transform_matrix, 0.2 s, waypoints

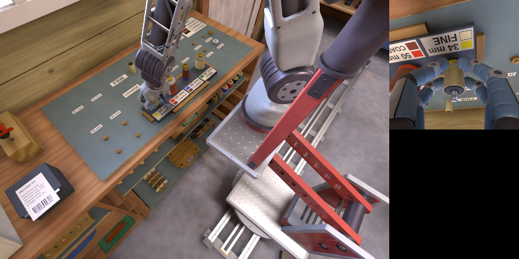R 634 217 892, 33 -7 -94, 21 98 0, 11, tips 18 -15 144, 18 13 144, -18 22 147, -18 -23 147. Base. Camera 237 460 1444, 31 -38 -87, -77 -64 1
matrix: -0.921 0.209 0.330 0.634 0.196 0.978 -0.073 0.217 -0.338 -0.002 -0.941 0.892; gripper: 0.011; thumb: 0.018 -0.015 0.144; index: 0.018 0.013 0.144; middle: -0.018 0.022 0.147; ring: -0.018 -0.023 0.147
base: 0.000 0.000 0.000

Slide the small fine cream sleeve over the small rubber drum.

matrix: -0.921 0.209 0.329 0.634 0.196 0.978 -0.073 0.217 -0.337 -0.003 -0.942 0.891; gripper: 0.000; thumb: 0.018 -0.001 0.138; index: 0.018 -0.006 0.134; middle: -0.018 -0.007 0.134; ring: -0.018 0.006 0.134
